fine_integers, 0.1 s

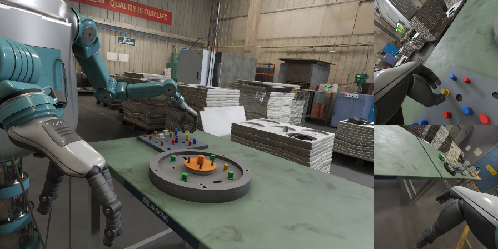R 473 -206 137, 0 0 -100, 100 0 0, 96, tips 15 -12 123, 21 106 124, 4 106 125. L 346 623 71, -2 2 -100, -77 -63 1, 24, tips 15 -27 124, 23 -66 126, 6 -66 126. Base. Camera 694 -434 342, -31 93 -21, 94 34 9
47306,-20632,13715,-22206,-22219,-2,9600,1503,-1202,12308,2121,10563,12425,404,10632,12533,34608,62304,7146,-28351,13407,433,2393,1512,-2724,12443,2341,-6627,12572,601,-6607,12553,0,0,0

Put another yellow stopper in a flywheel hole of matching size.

47355,-20626,13718,-22208,-22220,4,9600,1500,-1198,12309,2123,10560,12426,403,10630,12534,34633,62277,6746,-28304,13716,108,2379,1494,-2731,12447,2336,-6622,12574,600,-6616,12559,-12,1,2
